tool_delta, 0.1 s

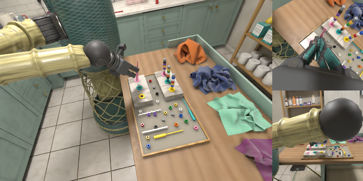R -60 426 497, 42 78 45, 69 5 -72, 3. Camera 1383, -8 75 66, 99 11 0

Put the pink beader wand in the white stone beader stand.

R498480511499511495497
